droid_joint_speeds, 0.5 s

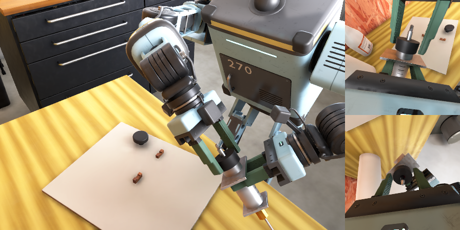R joints 130 -8 -90 42 -48 67 134, 578 187 207, -5 69 -72, -100 -7 1, 57. L joints -37 116 68 111 103 -34 152, 577 219 171, 57 -58 -57, -82 -44 -37, 38. Torso joints 413. Base. Camera 947 381 648, -58 -51 -63, -66 75 -1

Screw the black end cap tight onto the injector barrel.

[-0.10, 0.01, 0.25, 0.02, -0.29, 0.06, -2.14, 0.48, 0.00, 0.00, 0.00, 0.00, 0.00, 0.00, 0.00, 0.74, 0.000, 0.000, 0.000, 0.000]
